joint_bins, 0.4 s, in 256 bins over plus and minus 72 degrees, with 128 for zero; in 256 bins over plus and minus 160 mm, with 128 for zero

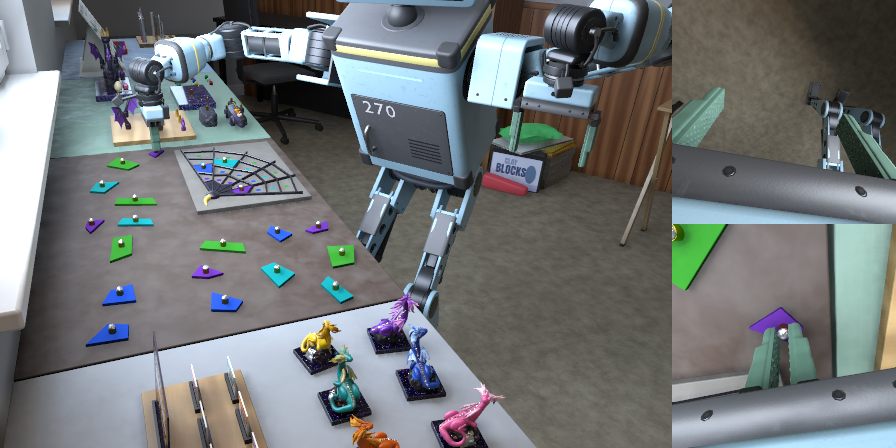R joints 135 97 -114 94 -92 82 -150, 363 -628 826, 0 0 -100, -53 -85 0, 11. L joints 35 112 12 118 117 -93 30, 368 429 1050, 0 0 -100, 0 -100 0, 110. Torso joints 366. Base. Camera 1369 626 1388, -75 -48 -46, -55 84 3

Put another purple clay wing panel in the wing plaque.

130 129 137 131 128 139 133 0 128 128 128 128 128 128 128 255 128 128 128 128
